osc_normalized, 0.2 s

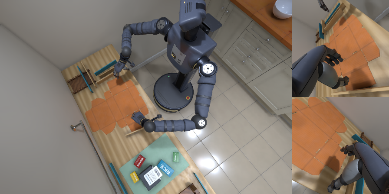R 491 -215 961, -9 0 -100, 100 0 -9, 96, tips 15 -12 123, 21 106 124, 4 106 125, -13 107 122, -28 104 102. L 595 179 936, 18 -3 -98, -1 100 -3, 46, tips 15 -15 124, 21 -76 125, 4 -76 125, -12 -76 122, -28 -78 109. Base. Camera 610 376 1995, -14 -28 -95, -82 58 -5

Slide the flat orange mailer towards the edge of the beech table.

[0.000, 0.000, 0.000, 0.000, 0.000, 0.000, -1.00, 0.000, 0.000, 0.000, 0.000, 0.000, 0.000, 0.000, 0.000, 0.000, 0.000, 0.000, 0.000, 0.000, 0.000, 0.000, 0.015, 0.117, -0.077, 0.014, -0.028, -0.201, 0.21, 0.000, -0.016, 0.000, 0.000, 0.017, 0.000, 0.000, 0.016, 0.000, 0.000, 0.017, 0.000, 0.000, 0.020, 0.000, 0.000, 0.000, 0.000]
